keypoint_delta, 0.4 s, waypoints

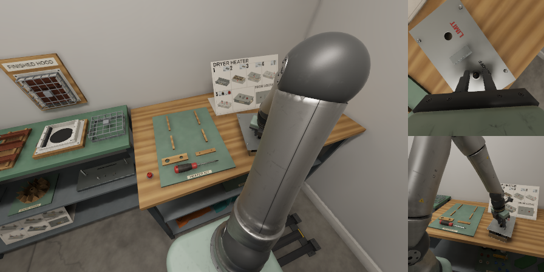R 273 567 521, 16 94 31, 89 0 -46, 30. Camera 641, 0 74 67, 100 0 0

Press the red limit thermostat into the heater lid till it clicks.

R464470475485499503502499505
